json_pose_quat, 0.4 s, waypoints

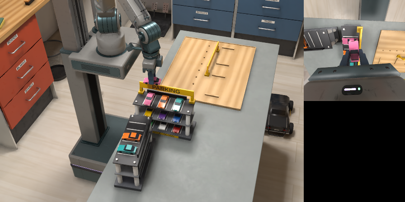R 384 -300 1081, 0 1 -100, -12 99 1, 28. Base. Camera 800 -1412 2041, -26 69 -67, 95 32 -4
{"arm": {"position": [0.384, -0.300, 1.081], "rotation": [0.002, -0.058, 0.998, 0.004], "gripper": 0.028}, "base": [0.000, 0.000, 0.000]}

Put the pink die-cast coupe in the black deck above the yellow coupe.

{"arm": {"position": [0.373, -0.460, 1.050], "rotation": [0.000, -0.054, 0.999, 0.001], "gripper": 0.000}}
